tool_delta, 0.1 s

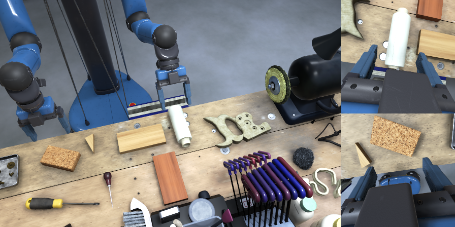R -378 745 409, 9 98 -20, -96 3 -26, 94. L 19 754 526, 17 77 -62, -96 0 -26, 80. Camera 837, 0 84 54, 100 0 0

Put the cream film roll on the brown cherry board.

R500500500 L499500509500500500500
